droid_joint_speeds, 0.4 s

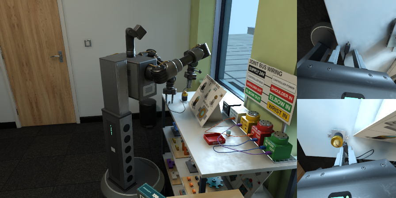R joints 109 18 -116 88 -72 27 -2, 548 -165 949, -13 4 -99, -32 -95 0, 12. L joints 93 -8 -112 90 -62 9 37, 423 -55 814, -13 -6 -99, 47 -88 0, 40. Torso joints 696. Base. Camera -1020 -1224 1601, 66 65 -38, 70 -72 -2

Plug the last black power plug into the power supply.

[0.00, 0.00, 0.00, 0.00, 0.00, 0.00, 0.00, 1.00, 0.00, 0.00, 0.00, 0.00, 0.00, 0.00, 0.00, 1.00, 0.000, 0.000, 0.000, 0.000]
